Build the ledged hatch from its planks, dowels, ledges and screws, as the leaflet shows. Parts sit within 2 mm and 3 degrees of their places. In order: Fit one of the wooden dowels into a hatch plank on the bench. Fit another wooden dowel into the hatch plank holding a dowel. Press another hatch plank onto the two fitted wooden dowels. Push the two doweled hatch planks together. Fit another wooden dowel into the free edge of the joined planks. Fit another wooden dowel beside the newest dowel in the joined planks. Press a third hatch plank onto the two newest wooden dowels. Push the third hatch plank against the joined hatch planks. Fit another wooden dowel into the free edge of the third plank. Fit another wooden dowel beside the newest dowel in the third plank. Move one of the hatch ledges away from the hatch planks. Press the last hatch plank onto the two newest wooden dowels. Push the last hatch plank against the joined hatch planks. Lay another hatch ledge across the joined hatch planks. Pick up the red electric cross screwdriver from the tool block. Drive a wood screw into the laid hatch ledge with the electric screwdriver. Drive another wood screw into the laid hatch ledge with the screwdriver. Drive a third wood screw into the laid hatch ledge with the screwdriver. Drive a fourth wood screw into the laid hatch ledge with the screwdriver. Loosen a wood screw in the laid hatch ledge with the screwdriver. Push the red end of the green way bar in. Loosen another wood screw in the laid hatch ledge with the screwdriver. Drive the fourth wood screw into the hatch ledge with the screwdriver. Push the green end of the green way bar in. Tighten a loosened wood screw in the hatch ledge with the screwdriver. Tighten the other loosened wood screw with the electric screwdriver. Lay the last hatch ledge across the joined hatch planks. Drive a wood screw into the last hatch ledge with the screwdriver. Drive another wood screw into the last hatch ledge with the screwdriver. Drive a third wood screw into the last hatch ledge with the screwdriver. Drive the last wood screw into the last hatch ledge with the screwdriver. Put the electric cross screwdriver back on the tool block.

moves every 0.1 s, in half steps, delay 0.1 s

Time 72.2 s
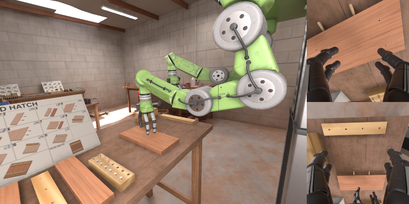C511 R530540484500600500574500433126t518426647i518574647m482574647r482426647e592504446 L483566418501600500531500405086t518551646i518449647m482449647r482551647e538521369

L416496443500540503500
L417496444500540503500
L417496444498540501500
L419496443498540501500
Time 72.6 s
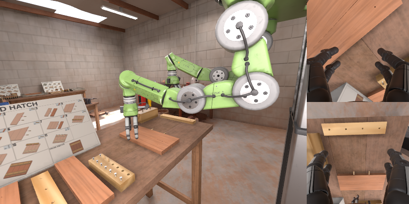C511 R530540484500600500574500433126t518426647i518574647m482574647r482426647e592504446 L465566407501600501503501400086t518551646i518449647m482449647r482551647e529517368

L419494443500542503500
L417494444500542503500
L417494444500540503500
L417496444500540503500
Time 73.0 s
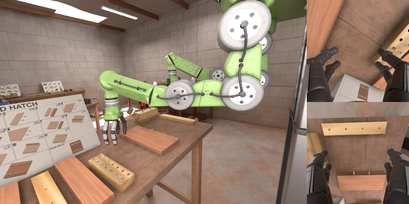C511 R530540484500600500574500433126t518426647i518574647m482574647r482426647e592504446 L448565395501600500474500403086t518551646i518449647m482449647r482551647e517513367

L417496444500540503500
L421496446500538503500e434462490
L432494453500534503500e443470490
L447494464500526503500e454480492
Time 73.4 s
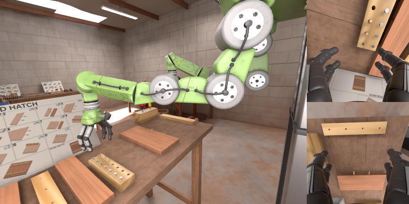C511 R530540484500600500574500433126t518426647i518574647m482574647r482426647e592504446 L431565383501600500448501414086t518551646i518449647m482449647r482551647e504506365

L463496474500520503500e464494494
L472494482500514503500
L479498484498512501500
L480496485498512501500
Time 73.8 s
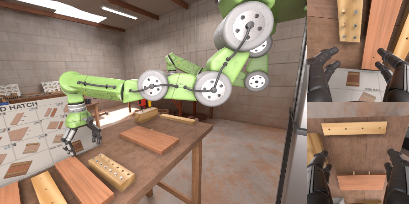C511 R530540484500600500574500433126t518426647i518574647m482574647r482426647e592504446 L423565378501600500437500422086t518551646i518449647m482449647r482551647e498504363

L487498490
L496498495501502502500
L503498500
hold
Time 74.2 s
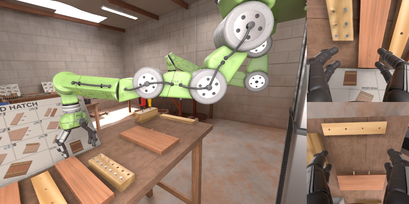C511 R530540484500600500574500433126t518426647i518574647m482574647r482426647e592504446 L420565376500600500434500425086t518551646i518449647m482449647r482551647e496503363

hold
hold
B500504499
B501514498
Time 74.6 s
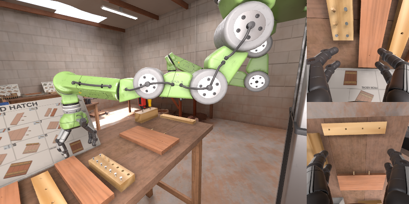C511 R530540484500600500574500433126t518426647i518574647m482574647r482426647e592504446 L420564376500600500434500425086t518551646i518449647m482449647r482551647e496503362

B501526497
B501530497
B500524498
B500512500
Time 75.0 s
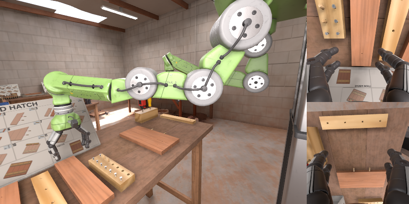C511 R524540477500600500574500433126t518426647i518574647m482574647r482426647e587504440 L413565371500600500433500426086t518551646i518449647m482449647r482551647e491503358

hold
hold
hold
hold
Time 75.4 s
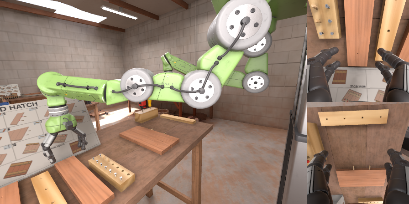C511 R524540477500600499574500432126t518426647i518574647m482574647r482426647e585505438 L413564370500600500433500426086t518551646i518449647m482449647r482551647e489503356

hold
hold
hold
hold
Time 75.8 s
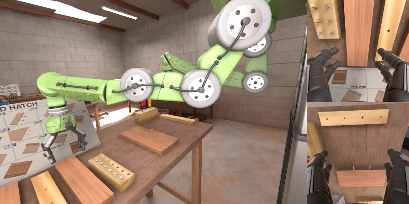C511 R523540476500600500574500433126t518426647i518574647m482574647r482426647e585504438 L412565369500600500433500426086t518551646i518449647m482449647r482551647e489503355

hold
L505520503e498528501
L504546502e500546503
L506564501500500500500
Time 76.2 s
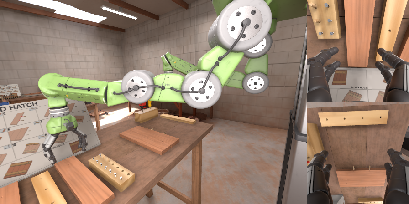C511 R524540476500600500574500433126t518426647i518574647m482574647r482426647e585505438 L413570370500600500433500426086t518551646i518449647m482449647r482551647e489508355

L501556502
L504552499
L504542499
L506524501
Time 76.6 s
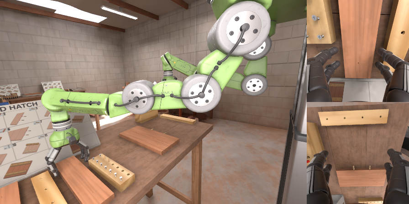C511 R523540476500600500574500433126t518426647i518574647m482574647r482426647e585505438 L413581370500600500433500426086t518551646i518449647m482449647r482551647e489513355

hold
hold
hold
Lt500494500i500506500m500505500r500495500
L503498500t500489495i500511495m500511495r500490496
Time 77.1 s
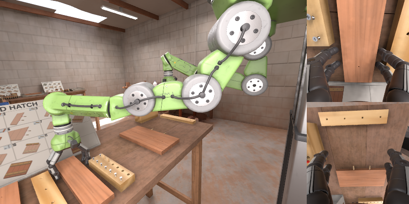C511 R523540476500600500574500433126t518426647i518574647m482574647r482426647e585505438 L413582370500600500433500426084t518550646i518450647m482450647r482550647e489514355

Lt500489493i500512492m500511492r500489493
Lt500501500i500505496m500505496r500495497
Lt500490499i500511501m500511501r500489501
Lt500476496i500529498m500530498r500470498
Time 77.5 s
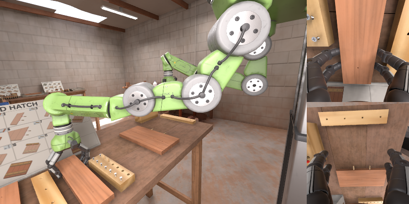C511 R523540476500600500574500433126t518426647i518574647m482574647r482426647e585505438 L413582370500600500433500426072t518545644i518457642m482457642r482544643e489514355

Lt500464488i500544488m500545488r500453487
Lt500461485i500550481m500551481r500448481
R509506508 L503484500t500462486i500551481m500552481
R523516525 L503460500i500551480m500552480
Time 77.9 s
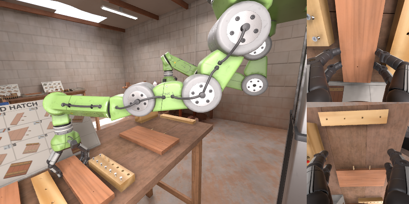C511 R524540477500600500574500433126t518426647i518574647m482574647r482426647e585505438 L413581370500600500433500426068t518542643i518458644m482458644r482542644e489514355

R540528548 L504436502i500552480r500449481
R554540565 L509424505
R561546574 L518426516
R563548573 L528436531
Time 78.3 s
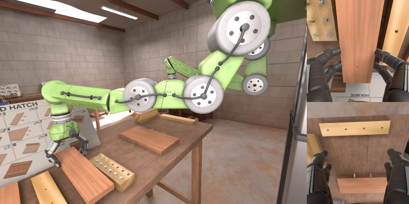C511 R531547487500600499574499433126t518426647i518574647m482574647r482426647e587509441 L413570370499600501433500425068t518542643i518458644m482458644r482542644e490511355

R552540563 L544456549
R540530548503500500500 L558478566
R524516529 L570494577
L575502584
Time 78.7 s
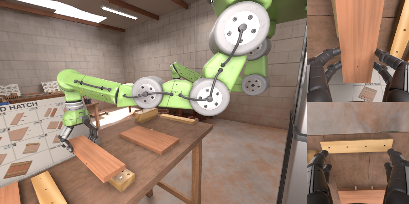C511 R540555499500600500574500433126t518426647i518574647m482574647r482426647e591515446 L424563384499600501433500426068t518542643i518458644m482458644r482542644e498511360

R506500501 L576504585
L577506587
L576506585e538506530
L574506586
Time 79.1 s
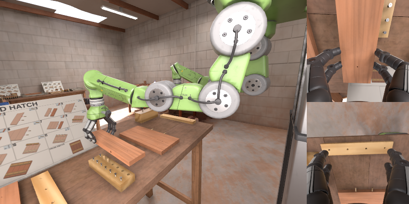C511 R541555499500600500574500433126t518426647i518574647m482574647r482426647e591516445 L439564401499600500433499425068t518542643i518458644m482458644r482542644e508515366

L574504586
L576506585
L575506584
L575506584
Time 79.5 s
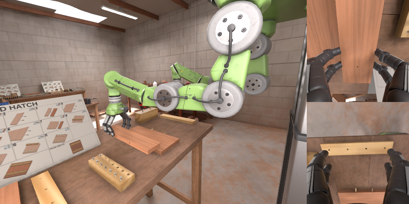C511 R541555499500600500574500433126t518426647i518574647m482574647r482426647e592515445 L454566419499600500433499425068t518542643i518458644m482458644r482542644e515517373

L575506584
L573504585
L572504583
L573504585
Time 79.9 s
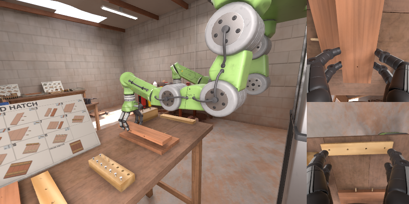C511 R541555499500600500574500433126t518426647i518574647m482574647r482426647e592515445 L468568437499600500433499425068t518542643i518458644m482458644r482542644e520519380

L575504584e518492547
R502498499 L575504584e518488547
L573504582
L573506582
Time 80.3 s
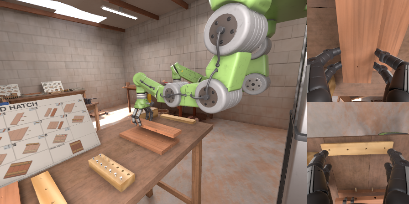C511 R541555500500600500574500433126t518426647i518574647m482574647r482426647e591516445 L483570455499600500433499425068t518542643i518458644m482458644r482542644e524518390

L566508576
L555518563
L537528542
L518536519502502499500
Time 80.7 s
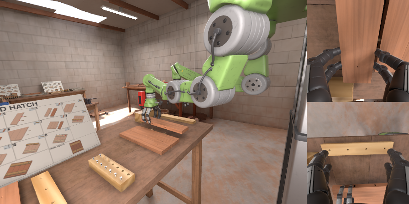C511 R541555500500600500574500433126t518426647i518574647m482574647r482426647e591515445 L494573468499600499433499425068t518542643i518458644m482458644r482542644e526517397

L504530502
L499516496
hold
hold
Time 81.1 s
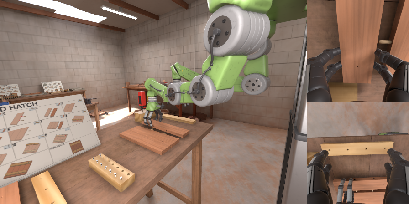C511 R541555500500600500574500433126t518426647i518574647m482574647r482426647e592515445 L495579470499600500433500426068t518542643i518458644m482458644r482542644e527519399

hold
L500496497499500498500
hold
R498498494
hold
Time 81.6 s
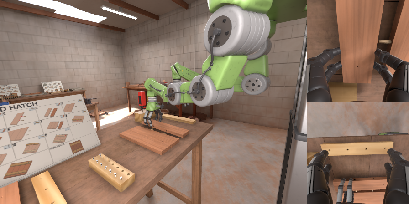C511 R541555500500600500574500433126t518426647i518574647m482574647r482426647e592515445 L495578470499600500433500426068t518542643i518458644m482458644r482542644e527519399

hold
L502496496499500498500
hold
L499498496
L498506491498500494500
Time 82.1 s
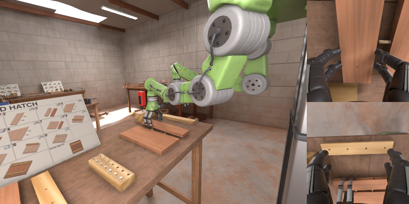C511 R541555499500600500574500433126t518426647i518574647m482574647r482426647e591515445 L495579470499600500433500426068t518542643i518458644m482458644r482542644e527519399

L497514487495498491500
L494514487
L494508489
L495500491
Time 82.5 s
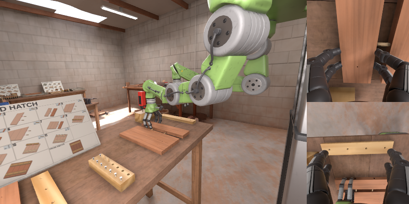C511 R541555499500600500574500433126t518426647i518574647m482574647r482426647e591515445 L494582468503600498433501425068t518542643i518458644m482458644r482542644e526519399

L497498490
L495498491
L495498491
hold
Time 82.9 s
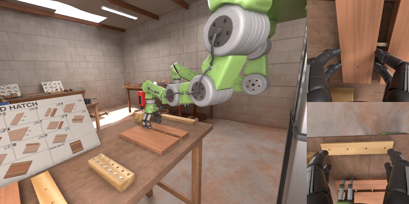C511 R541555499500600500574500433126t518426647i518574647m482574647r482426647e591515445 L493582467503600499433501425068t518541643i518458644m482458644r482541644e525520398

hold
hold
L499498496500500500500t500480496i500529494m500529494r500472494
L499496496t500501500i500501500m500500501r500500501
Lt500501502i500499502m500499502r500501502
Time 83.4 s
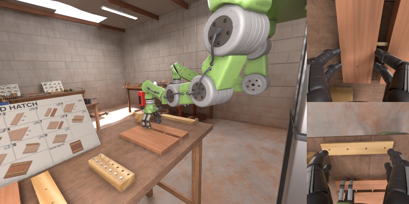C511 R541555499500600500574500433126t518426647i518574647m482574647r482426647e591515445 L493582466503600499433501425069t518542643i518457644m482457644r482542645e525520397

R499500496 L499490496t500502503i500499502m500499502r500501502
R490506482 L501472494499502498500t500501502i500500502m500500502r500501501
R481512464 L498452491500504500500t500502501i500499501m500500501r500502500
R468522443e497512474 L492448478500516500500t500508501i500494501m500494501r500508501e496488498
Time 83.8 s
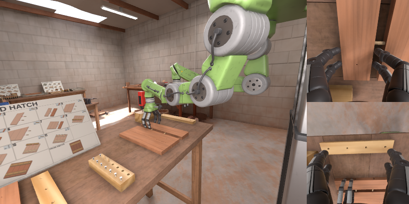C511 R539556496500600500574500433126t518426647i518574647m482574647r482426647e591517444 L492577466503600499432501426074t518544645i518454646m482454647r482544646e525518397

R460530427e496516470 L484460459500530500500t500513501i500488500m500488500r500514500
R453532419 L475478435500548500500t500517501i500484500m500484500r500518500
R452534418 L468490418500560500500t500517501i500482500m500482500r500519500
R452536418 L464496410500568500500t500515501i500483500m500483500r500517500
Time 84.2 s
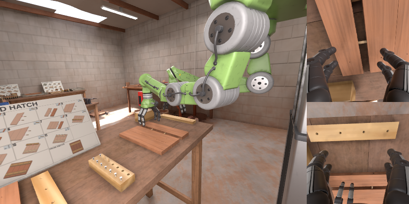C511 R530563481500600500574500433126t518426647i518574647m482574647r482426647e590521437 L488571454502600499413501450110t518563647i518437647m482437647r482563647e525519389

R452536420 L460496408498570501500
R458536428 L462498407498570501500t500507499
R467538442 L463500409500570500500t500503499i500499500r500501500
R482540466 L463500409500570500500
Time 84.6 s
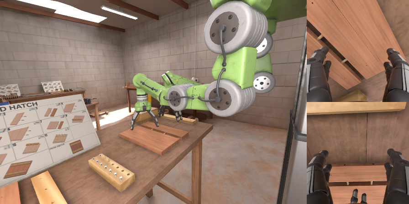C511 R521571466501600501574500433126t518426647i518574647m482574647r482426647e588527432 L480570436501600499400501497126t518574647i518426647m482426647r482574647e527519376

R493536485 L463498409500570500500
R499522496 L463498409500570500500
L463500411500570500500
L465506417498564501500e502508465
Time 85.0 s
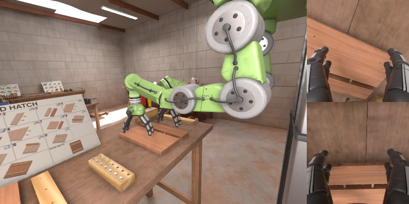C511 R520576464500600500574500433126t518426647i518574647m482574647r482426647e588530432 L472570417501600500411501546126t518574646i518426647m482426647r482574647e528518365

R503498500 L474512431498552501500e501516473
L484524456498534501500
L492528481
L501524494500504500500
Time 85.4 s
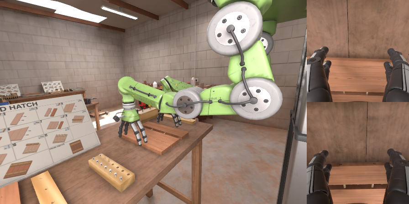C511 R520576464500600500574500433126t518426647i518574647m482574647r482426647e588530432 L468575407500600500426501567126t518574646i518426647m482426647r482574647e529522361

L502508499
hold
hold
hold
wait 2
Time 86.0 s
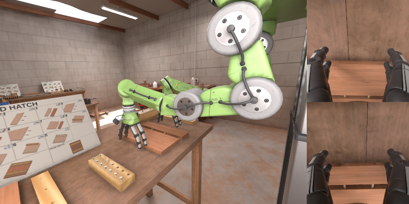C511 R520576464500600500574500433126t518426647i518574647m482574647r482426647e588530432 L468576407501600500426500567126t518574646i518426647m482426647r482574647e529522361

R503500500 L500498497
hold
R503498500
hold
R502500499 L503502500
R502510499 L503512503
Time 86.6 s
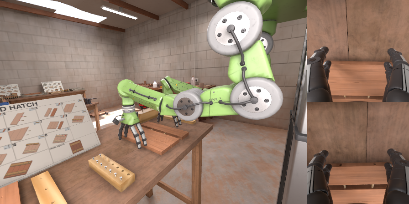C511 R520576465500600500574500433126t518426647i518574647m482574647r482426647e588530432 L468576407501600500426500567126t518574646i518426647m482426647r482574647e529522361

R502520499 L504522505
R502526499 L503526503
R502522499 L504522502
R498514494 L505512503
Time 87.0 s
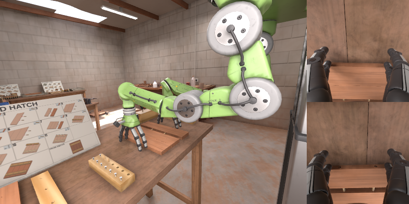C511 R520580465500600500574500433126t518426647i518574647m482574647r482426647e588532432 L468580408501600500426501567126t518574646i518426647m482426647r482574647e529524361

R491504489 L512504508
R487498485 L515500511
R482498481 L514500514
R475498476 L516500516500500500500
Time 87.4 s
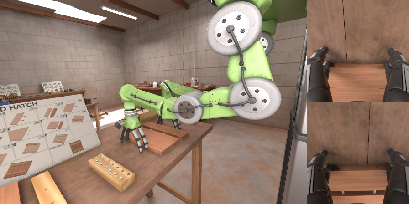C511 R519582463500600501574500433126t518426647i518574647m482574647r482426647e588533431 L469582409500600500426500567126t518574646i518426647m482426647r482574647e530525361

R474498472m500499500 L518500519502496499500
R483498473497516503500m500498500 L520500515502484499500
R491496476496530501500r500498499 L522500511503472497500r500501499
R492496478496528501500m500497500 L522500511502472496500m500501500
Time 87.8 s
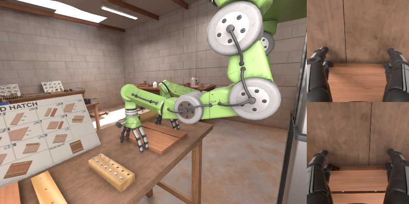C511 R517582462500600502572501430126t518426647i518574647m482576646r482427647e586533431 L469581409498600498424500565126t518574646i518426647m482425647r482573647e530525361

R488496479497518503500r500499500 L523502515503480495500
R483496480497502503500m500498501 L519502520505496496500
R482496484497488503500 L517500520505512496500m500499499
R483496488498480501500 L513500518503520497500
